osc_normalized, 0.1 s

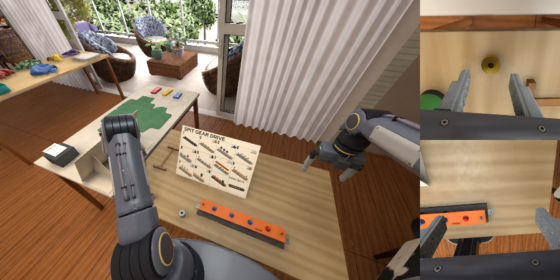R 482 -237 1122, 0 0 -100, 0 -100 0, 110. L 409 588 836, 0 0 -100, 99 -11 0, 48. Base. Camera 50 30 1597, 66 24 -71, 35 -94 0

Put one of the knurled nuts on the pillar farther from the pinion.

[0.000, 0.000, 0.000, 0.000, 0.000, 0.000, -1.00, 0.002, 0.002, -0.004, 0.000, 0.000, 0.000, 0.14, 0.000, 0.000, 0.000]
